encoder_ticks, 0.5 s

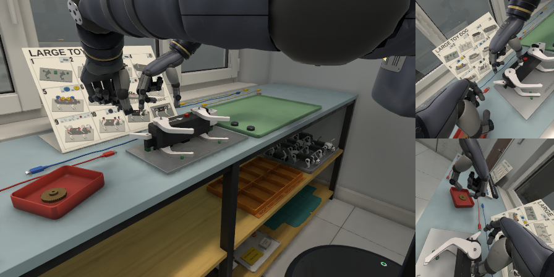R joints 85 11 -85 71 68 -56 27, 650 70 856, 2 3 -100, 80 61 4, 61, tips 15 1 125, 20 95 127, 4 60 112, -10 40 66, -21 39 60. L joints 87 46 -85 72 106 -58 -17, 651 226 871, -11 -13 -99, -76 65 0, 12, tips 18 -28 107, 18 -66 108, 7 -43 74, -10 -40 66, -21 -39 60. Torso joints 563. Base. Camera 337 670 1024, 27 -89 -37, -96 -29 2
3014,2174,1084,2854,2821,1409,2354,61,15,1,125,20,95,127,4,60,112,-10,40,66,-21,39,60,3034,2568,1084,2865,3257,1383,1857,12,18,-28,107,18,-66,108,7,-43,74,-10,-40,66,-21,-39,60,563,0,0,2048

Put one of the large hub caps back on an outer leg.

3014,2174,1084,2854,2820,1409,2354,72,15,-12,123,16,106,124,6,43,75,-10,40,67,-21,39,60,3034,2568,1084,2865,3257,1383,1857,12,18,-28,107,17,-66,108,7,-43,75,-10,-40,66,-21,-39,59,563,0,0,2048
